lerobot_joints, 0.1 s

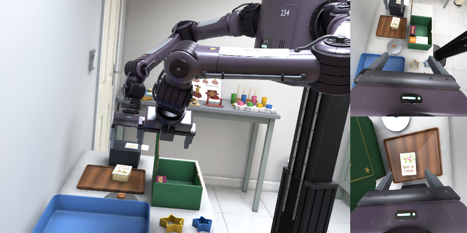R joints 65 57 -97 85 -45 1 48, 494 -266 112, 13 30 -94, 92 -40 0, 87. L joints 66 43 -75 81 -71 23 19, 492 102 258, -19 -64 -74, -96 29 -1, 110. Torso joints 924. Base. Camera 816 956 547, -37 -90 -23, -93 35 12
{"right_j1.pos": 64.7, "right_j2.pos": 56.9, "right_j3.pos": -97.4, "right_j4.pos": 85.2, "right_j5.pos": -45.4, "right_j6.pos": 1.3, "right_j7.pos": 48.5, "right_grip.pos": 79, "left_j1.pos": 65.8, "left_j2.pos": 43.3, "left_j3.pos": -75.1, "left_j4.pos": 81.5, "left_j5.pos": -71.3, "left_j6.pos": 22.9, "left_j7.pos": 19.0, "left_grip.pos": 100, "t1.pos": 924.4, "forward.pos": 0.0, "left.pos": 0.0, "turn_left.pos": 0.0}

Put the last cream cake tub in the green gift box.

{"right_j1.pos": 64.5, "right_j2.pos": 56.6, "right_j3.pos": -97.4, "right_j4.pos": 84.8, "right_j5.pos": -45.2, "right_j6.pos": 1.4, "right_j7.pos": 48.4, "right_grip.pos": 79, "left_j1.pos": 65.9, "left_j2.pos": 43.2, "left_j3.pos": -75.2, "left_j4.pos": 81.2, "left_j5.pos": -71.3, "left_j6.pos": 22.9, "left_j7.pos": 18.9, "left_grip.pos": 100, "t1.pos": 924.4, "forward.pos": 0.1, "left.pos": 0.0, "turn_left.pos": 0.0}
